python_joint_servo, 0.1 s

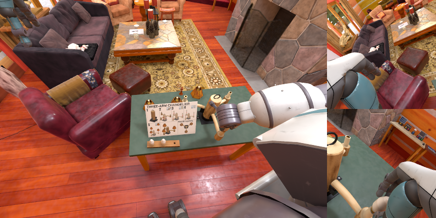R joints 81 87 -116 136 -147 94 -22, 300 -504 856, 2 -2 -100, -6 -100 1, 34, tips 21 31 153, 34 85 154, 9 86 154. L joints 83 34 -36 111 50 -113 46, 688 166 1335, 0 0 -100, -100 0 0, 119, tips 22 14 152, 30 -130 154, 6 -130 154. Torso joints 542. Base. Camera 129 -30 1512, 54 -25 -81, -42 -91 0
right.servo_j([1.413, 1.525, -2.032, 2.369, -2.558, 1.633, -0.389])
right.gripper.move(0.034)
right.move_thumb(0.021, 0.031, 0.153)
right.move_index(0.034, 0.085, 0.154)
right.move_middle(0.009, 0.086, 0.154)
left.servo_j([1.454, 0.601, -0.630, 1.935, 0.880, -1.980, 0.798])
left.gripper.move(0.119)
left.move_thumb(0.022, 0.014, 0.152)
left.move_index(0.030, -0.130, 0.154)
left.move_middle(0.006, -0.130, 0.154)
torso.move(0.542)
base.move(0.000, 0.000, 0.000)

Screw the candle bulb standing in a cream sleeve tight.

right.servo_j([1.373, 1.586, -2.046, 2.406, -2.763, 1.531, -0.590])
right.gripper.move(0.025)
right.move_thumb(0.021, 0.036, 0.153)
right.move_index(0.034, 0.080, 0.154)
right.move_middle(0.009, 0.082, 0.154)
left.servo_j([1.453, 0.601, -0.632, 1.932, 0.879, -1.979, 0.797])
